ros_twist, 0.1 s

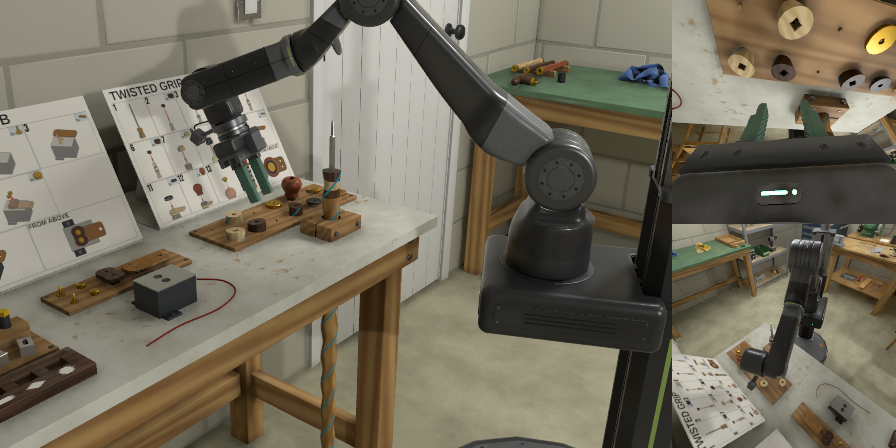R 614 -45 92, -42 6 -91, -15 -99 1, 43. Base. Camera 169 1306 600, 20 -91 -37, -98 -22 2

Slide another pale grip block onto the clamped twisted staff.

twist: {linear: {x: 0.114, y: 0.147, z: -0.105}, angular: {x: 0.06, y: -0.04, z: 0.38}}
gripper: {position: 0.043}
cmd_vel: {linear: {x: 0.000, y: 0.000}, angular: {z: 0.00}}
